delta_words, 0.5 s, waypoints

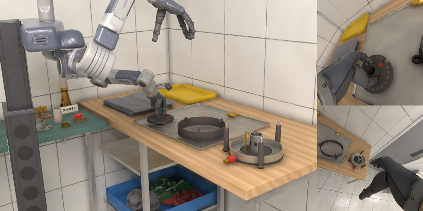R 36 157 1318, 0 100 0, 93 0 38, 96, tips 15 -12 123, 21 106 124, 4 106 125, -13 107 122, -28 104 102. L -18 605 1895, 0 100 0, -39 0 -92, 41, tips 15 -19 124, 24 -76 125, 6 -75 125, -10 -40 63, -21 -39 57. Base. Camera 647, -1 28 96, 100 4 0

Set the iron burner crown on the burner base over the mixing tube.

R left 1 tipaway 0 L up 13 close 15t504461486i498521494m500521492r500499494l500499496 B500500500
